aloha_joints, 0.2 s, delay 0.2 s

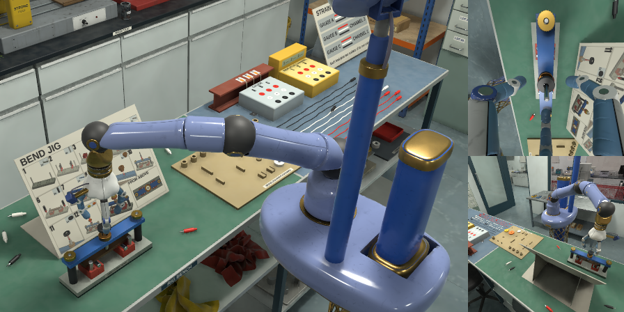R joints -72 61 -48 54 42 78 64, 442 484 176, 2 1 -100, 87 -50 1, 73, tips 0 -44 147, 39 22 146, -39 22 146. Torso joints 595. Base. Camera -542 1180 1218, 51 -63 -58, -75 -66 5
[-1.249, 1.060, -0.845, 0.941, 0.725, 1.369, 1.110, 0.51, 0.000, -0.044, 0.147, 0.039, 0.022, 0.146, -0.039, 0.022, 0.146, 0.595, 0.000, 0.000, 0.000]

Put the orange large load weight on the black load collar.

[-1.313, 0.883, -0.914, 1.252, 0.685, 1.303, 1.041, 0.52, 0.000, -0.045, 0.147, 0.039, 0.023, 0.146, -0.039, 0.022, 0.146, 0.595, 0.000, 0.000, 0.000]
